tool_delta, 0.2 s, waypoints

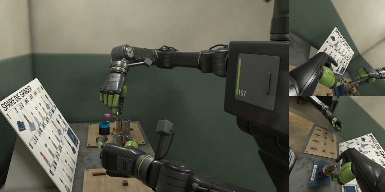R -87 252 906, 1 100 0, -24 1 -97, 24, tips 15 19 124, 16 74 125, 6 43 74, -10 40 66, -21 39 59. L -68 252 657, -15 0 99, 99 0 15, 25, tips 15 -19 124, 15 -74 125, 7 -43 74, -10 -40 66, -21 -39 59. Base. Camera 415, 0 20 98, 100 -2 0

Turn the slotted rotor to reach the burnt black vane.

R499500501500500501500t500500500i500499500m500500500r500500500l500500499 L499499500500500500499t500501500i500499500m500500500r500500500l500500500 B500500500
